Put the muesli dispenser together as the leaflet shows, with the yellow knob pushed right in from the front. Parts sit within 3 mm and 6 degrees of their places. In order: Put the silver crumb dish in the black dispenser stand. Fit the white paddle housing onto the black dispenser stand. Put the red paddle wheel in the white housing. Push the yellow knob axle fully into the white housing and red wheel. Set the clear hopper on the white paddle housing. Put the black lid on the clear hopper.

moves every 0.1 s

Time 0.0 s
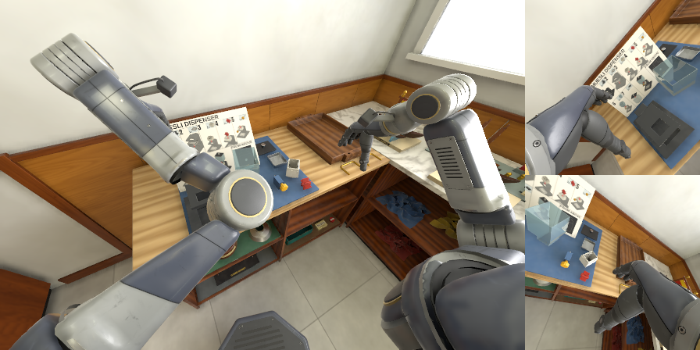C545 R567586356500600500481500598096t515488623i521606624m504606625r487607622l472604602e612585287 L433573352500600500519500402096t515512623i521394624m504394625r487393622l472396602e490563295

R499499499 L499500498
Rm500498500
Ri498500500m500481499r500489501l500498501 L499499499
R499499498i496500500m500456485r500458494l502476507 L499499499
Ri495500500m502446462r502437467l506446496
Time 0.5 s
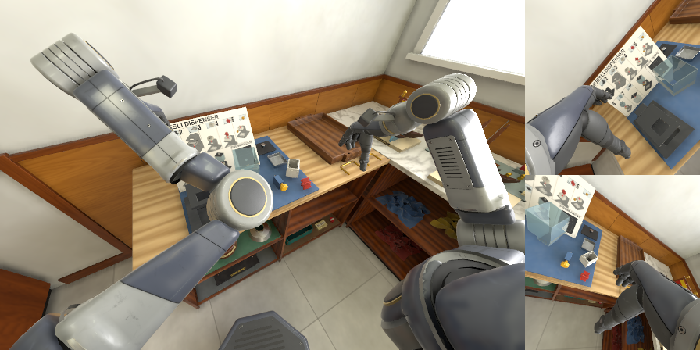C546 R567586356500600500481500598085t515488623i518605624m504570616r487575619l473587608e612585287 L432573352500600500519500402096t515512623i521394624m504394625r487393622l472396602e490563295

Rm502461457r503451448l507440468
Ri498500500m502484470l505463455
Rl501490466
Rm500499494
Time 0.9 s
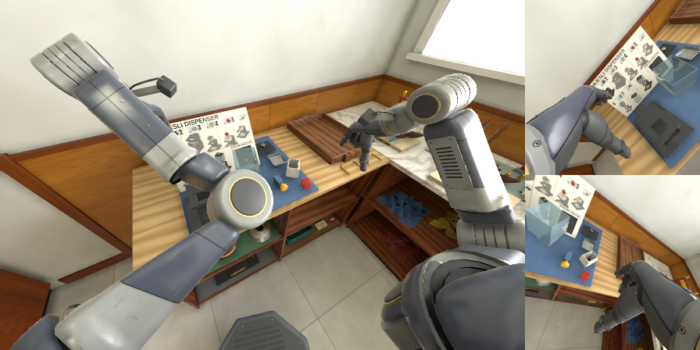C545 R567586356500600500481500598072t515488623i515605624m506544578r490539571l479538564e612585287 L432573352500600500519500402096t515512623i521394624m504394625r487393622l472396602e490563295

Rm500500496r500500498l500502495
Rr500501496l501501497 B501497504
Rr500501496 B504491515
Rr500500498l500500499 B508482530
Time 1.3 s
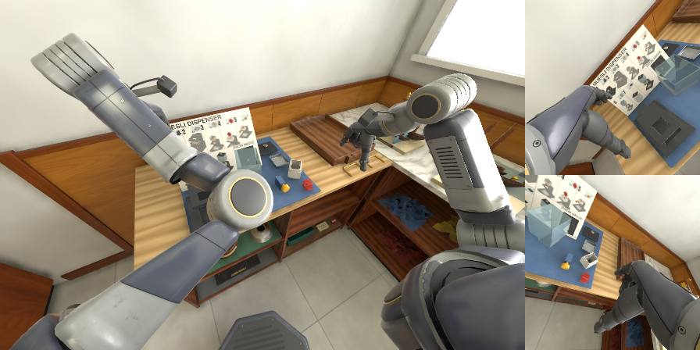C545 R568585357500600500481500598072t515488623i515606624m506544575r490540567l479539560e613586286 L433573352500600500519500402096t515512623i521394624m504394625r487393622l472396602e490563295

Rr500500499 B512474544
B516467555
B519462564
B520459570
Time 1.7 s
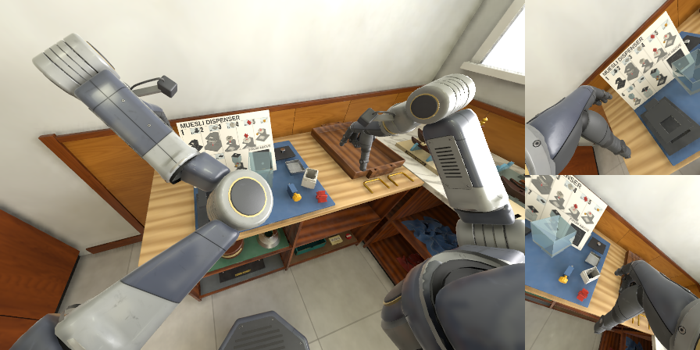C545 R567586357500600500481500598072t515488623i515606624m506544575r490540566l479539560e611586283 L433573352500600500519500402096t515512623i521394624m504394625r487393622l472396602e489563294

B520458572
B520459570
B519462566
B517467558
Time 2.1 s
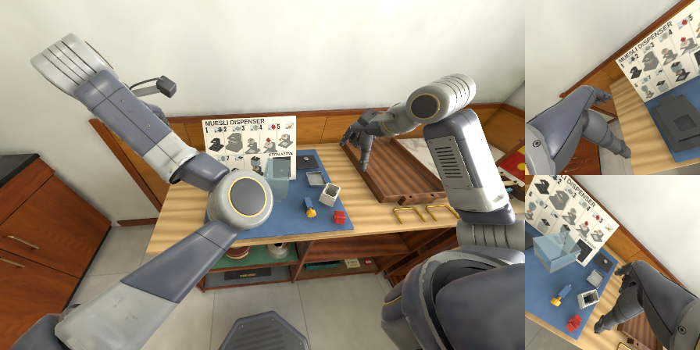C546 R567586356500600500481500598072t515488623i515606624m506544575r490540566l479539560e611585284 L432573352500600500519500402096t515512623i521394624m504394625r487393622l472396602e489563294

B514472548
B510479535
B505488520
hold
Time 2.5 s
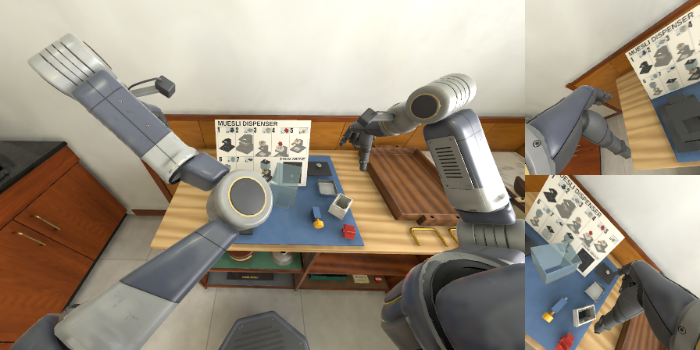C546 R567586356500600499481501598072t515488623i515606624m506544575r490540566l479539560e611585286 L432573351500600500519500402096t515512623i521394624m504394625r487393622l472396602e489562294

hold
hold
hold
hold
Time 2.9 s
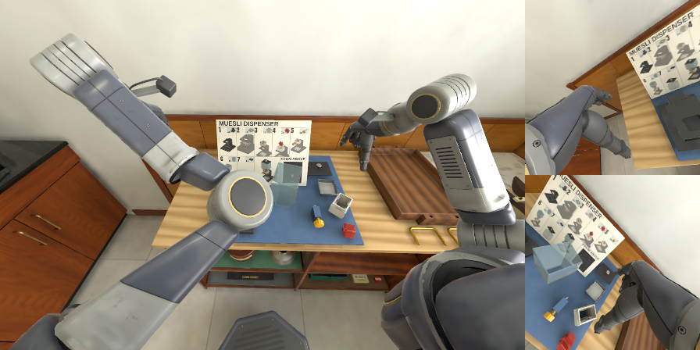C545 R568586356500600500481500598072t515488623i515606624m506544575r490540566l479539560e613585288 L433573352500600500519500402096t515512623i521394624m504394625r487393622l472396602e490563295

hold
hold
hold
hold
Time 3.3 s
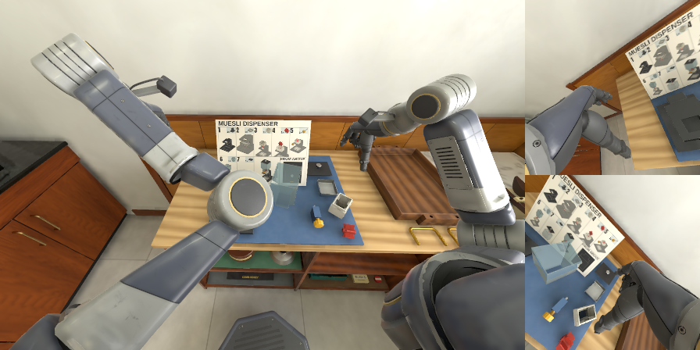C546 R567586356500600500481500598072t515488623i515606624m506544575r490540566l479539560e612585287 L433573352500600500518500402096t515512623i521394624m504394625r487393622l472396602e490563295

hold
R500503501 L499499503501499500500
R502508504500500501500 L498498508504498501500
R506519510499502504500 L494495520509495502500
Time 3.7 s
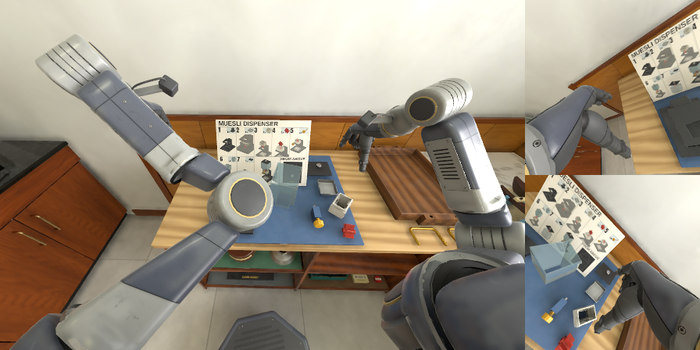C545 R568588358499600500482500598072t515488623i515606624m506544575r490540566l479539560e612587287 L432572355499600504521504402096t515512623i521394624m504394625r487393622l472396602e490563295

R509531517499503506500 L490491533514492503500
R513542524499504509500 L488489544518491504500e495511503
R515547528499505513500 L488489550522490505500e497517501
R517549529499507515500 L488490553525489506500e497523500
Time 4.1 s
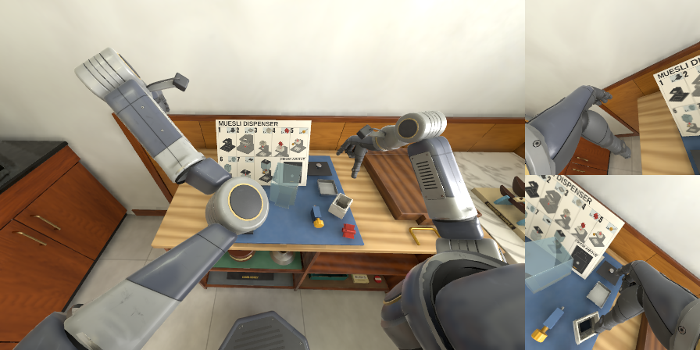C546 R574607369482598497488500599072t515488623i515606624m506544575r490540566l479539560e608599284 L427567376490595531533532411096t515512623i521394624m504394625r487393622l472396602e488568296

R517550528499508516500 L489491553527489507500
R516551527500507517500e485523496 L490493551528491510500
R515551525500507517500e485519498 L492497546528494513500
R513552521501507515500e484518500 L497503536527498515500
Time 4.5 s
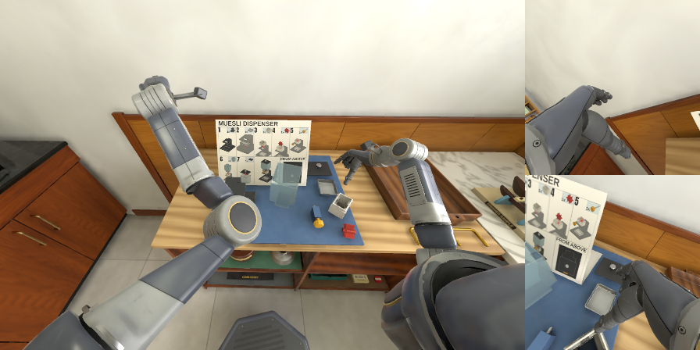C546 R580630381458591499499501600072t515488623i515606624m506544575r490540566l479539560e601609282 L423564399472573562533568435096t515512623i521394624m504394625r487393622l472396602e484582295

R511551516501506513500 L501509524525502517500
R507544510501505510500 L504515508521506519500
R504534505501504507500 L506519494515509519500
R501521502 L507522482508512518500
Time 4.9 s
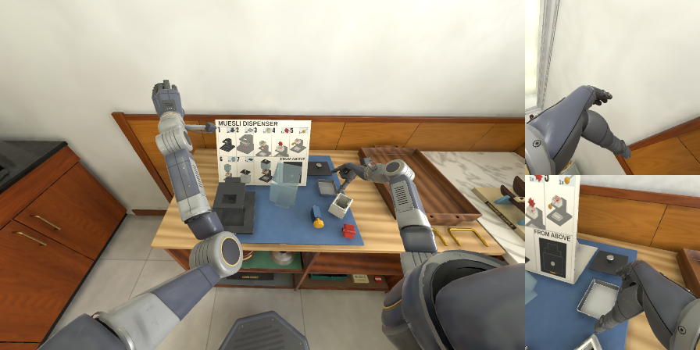C546 R583648385446584502505500600072t515488623i515606624m506544575r490540566l479539560e595615282 L425570402463545581506589454096t515512623i521394624m504394625r487393622l472396602e473606288

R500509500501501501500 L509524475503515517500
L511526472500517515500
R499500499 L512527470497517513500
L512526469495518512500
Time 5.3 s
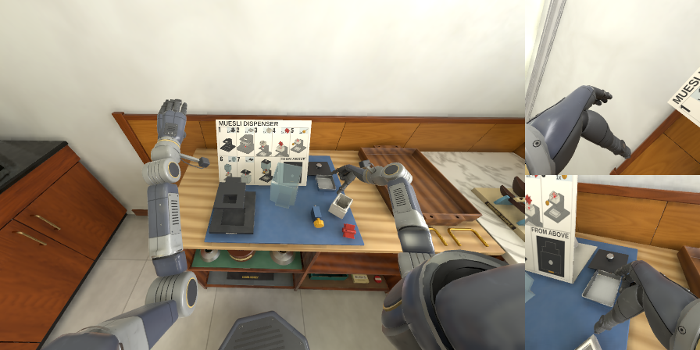C545 R583649385446584503506500600072t515488623i515606624m506544575r490540566l479539560e595616282 L430581391474539588476586455096t515512623i521394624m504394625r487393622l472396602e447627274

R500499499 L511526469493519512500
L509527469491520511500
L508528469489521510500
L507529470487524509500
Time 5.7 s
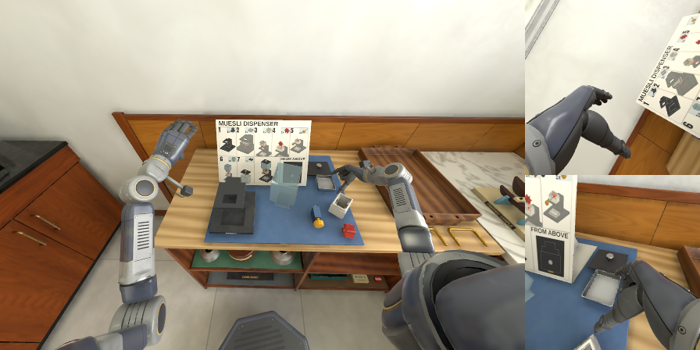C545 R583649386446584503506500600072t515488623i515606624m506544575r490540566l479539560e595616282 L435593378494549587451574455096t515512623i521394624m504394625r487393622l472396602e431632262

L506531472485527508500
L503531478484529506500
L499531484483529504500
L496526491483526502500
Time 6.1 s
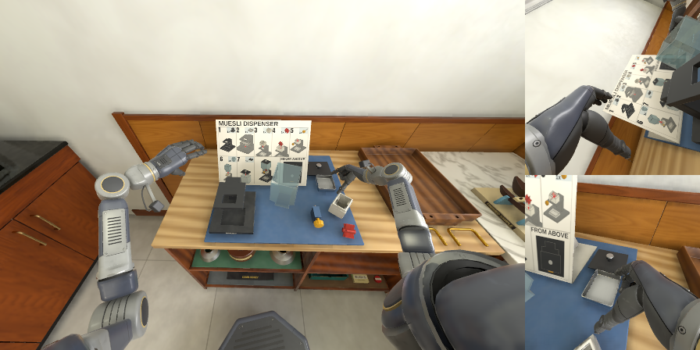C545 R583649386446584503506500600072t515488623i515606624m506544575r490540566l479539560e595616282 L437608370522568570428560464096t515512623i521394624m504394625r487393622l472396602e422628263

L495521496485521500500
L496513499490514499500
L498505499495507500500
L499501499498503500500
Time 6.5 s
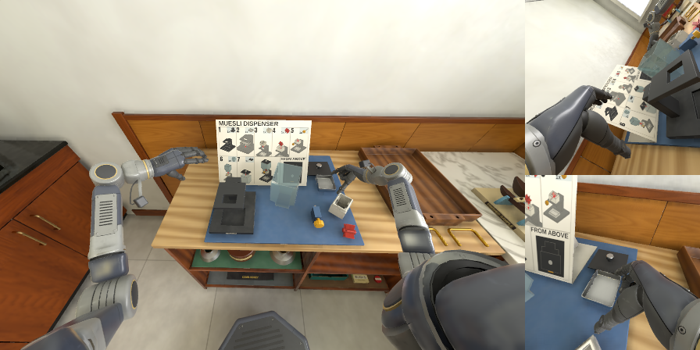C546 R583649385446584503506500600072t515488623i515606624m506544575r490540566l479539560e595616282 L437613369533576556423556470096t515512623i521394624m504394625r487393622l472396602e415622269

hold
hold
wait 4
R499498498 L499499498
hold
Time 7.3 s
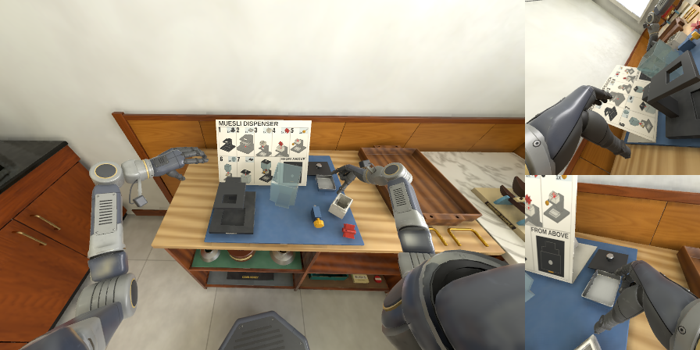C546 R583649385446584503506500600072t515488623i515606624m506544575r490540566l479539560e595616282 L436613369534576555423556470096t515512623i521394624m504394625r487393622l472396602e415621270

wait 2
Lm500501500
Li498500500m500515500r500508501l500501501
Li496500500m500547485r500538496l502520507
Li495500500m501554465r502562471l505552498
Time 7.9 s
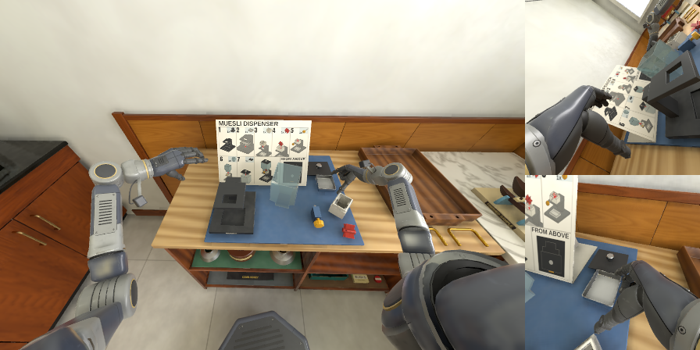C545 R583649385446584503506500600072t515488623i515606624m506544575r490540566l479539560e595616282 L436613369534576555423556470091t515512623i519394624m504416623r487409623l472402605e415621270

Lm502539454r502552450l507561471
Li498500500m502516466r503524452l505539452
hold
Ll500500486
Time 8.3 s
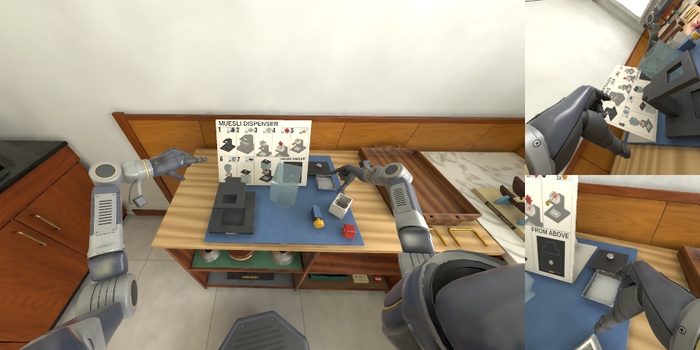C545 R583649385446584503506500600072t515488623i515606624m506544575r490540566l479539560e595616282 L436613369534576555423556470072t515512623i515395624m506456576r490460568l479462564e415621270

Ll501500498
R500498499 L500499498500499500500m500500499l501500498
R500496498500499498500 L501499498499497500500
R501491498501497495500 L502498499497492501500
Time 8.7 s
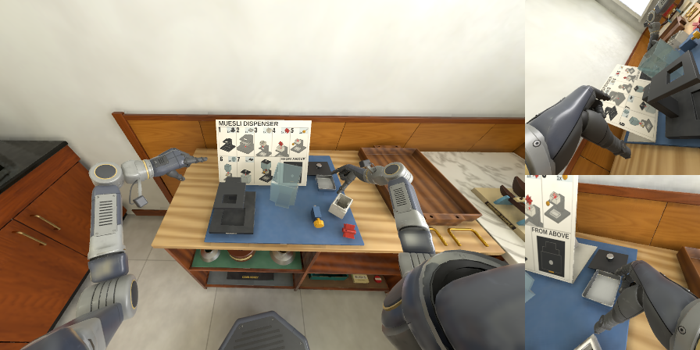C546 R583648385447584503505500600072t515488623i515606624m506544575r490540566l479539560e595616282 L437613369533577555423556468072t515512623i515394624m506456574r490460566l479462561e415622269

R502485498503494490500 L504496499495486501500
R503479497505490485500 L505495499493480500500l500499499
R503476496507488482500e511489500 L506494499492475499500
R503475496509487481500 L506494499491473499500
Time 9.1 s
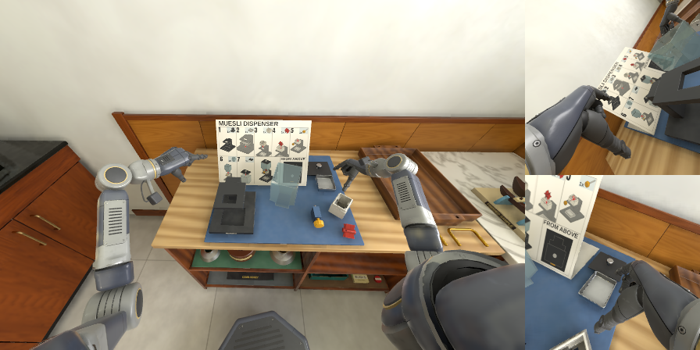C546 R585641384464593503491493599072t515488623i515606624m506544575r490540566l479539560e598613282 L438612369517582554436551443072t515512623i515394624m506456574r490460566l479461560e419626266

R503475496510487480500 L505494499491472498500
R503476496509487482500 L504494500492472496500
R503478496508489485500 L503495501492472495500
R502483497507492490500 L503495501492472495500
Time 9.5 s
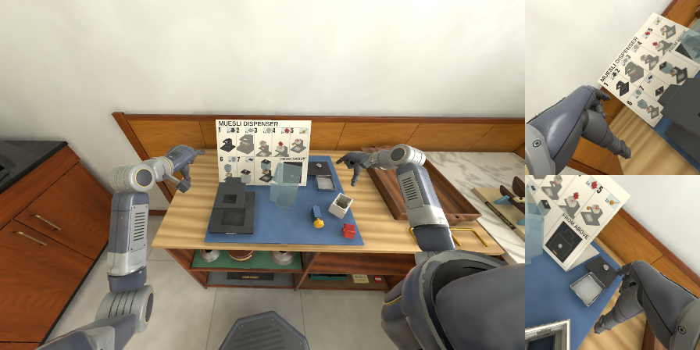C545 R587632384487598511472486595072t515488623i515606624m506544575r490540566l479539560e602610281 L440610369502588548463545419072t515512623i515394624m506456574r490460566l479461560e424627267

R501490498504496494500 L503495500493472494500
R501495498 L502496500494472493500
R500498499501499499500 L502495500495472492500
L502495500496472492500
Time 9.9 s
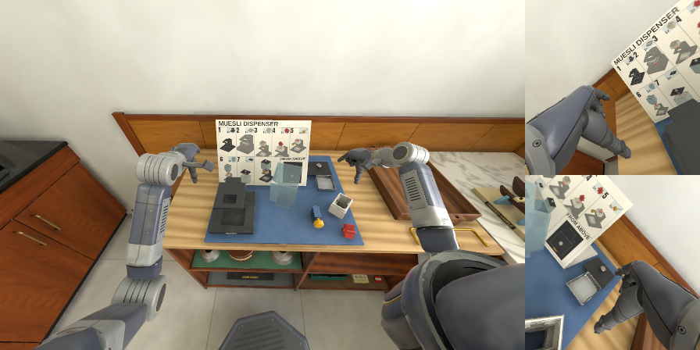C545 R588629383494599516465483592072t515488623i515606624m506544575r490540566l479539560e602610280 L441608369493593536509536407072t515512623i515394624m506456574r490460566l479461560e429625274

L502496500497472492500
R499499498 L502496500498472491500
L502495500499472490500
L502495500500474491500
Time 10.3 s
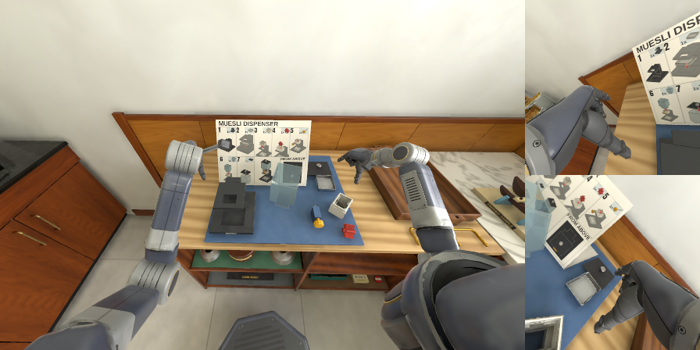C545 R588629383494598516465483592072t515488623i515606624m506544575r490540566l479539560e602610280 L442607369492595529551529419072t515512623i515394624m506456574r490460566l479461560e436620282

L503495500500477492500
L502496499500482494500
L501497499500490497500
L500498498500496499500
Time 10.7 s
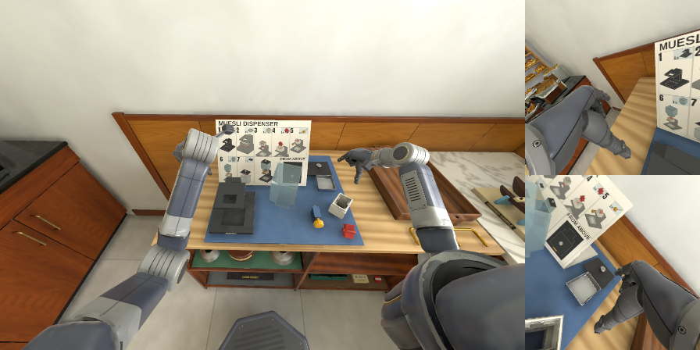C546 R588629383494599516465483592072t515488623i515606624m506544575r490540566l479539560e602610279 L443605370493596528572524435072t515512623i515394624m506456574r490460566l479461560e441616287

L499499498500498499500
hold
L499500499
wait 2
B500500499
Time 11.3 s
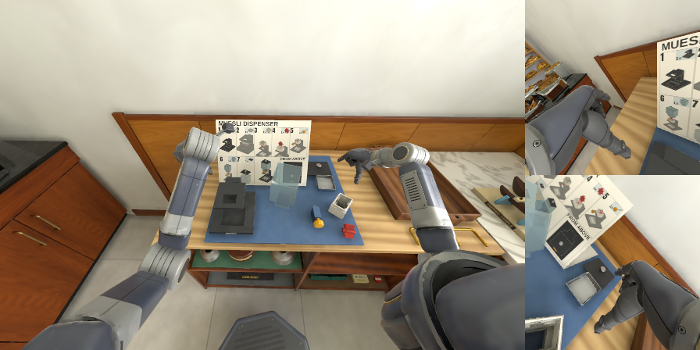C546 R588629383494599516465483592072t515488623i515606624m506544575r490540566l479539560e602610279 L443605370494596527574523437072t515512623i515394624m506456574r490460566l479461560e441616287

B501498493
B503494482
B505489468
B507484455
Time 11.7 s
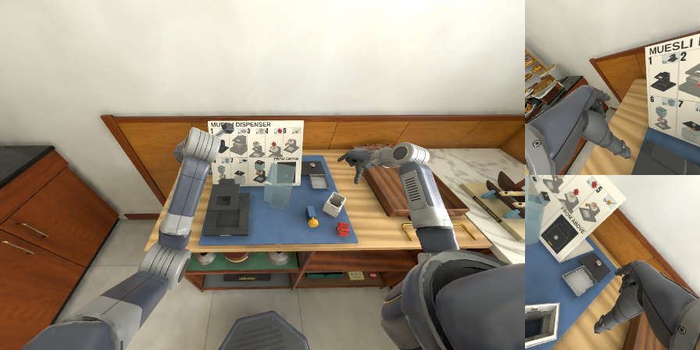C545 R589628384494599516465483592072t515488623i515606624m506544575r490540566l479539560e603610280 L444605370494596527574523437072t515512623i515394624m506456574r490460566l479461560e443616288

B509480445
B510477437
B510476430
B510474426
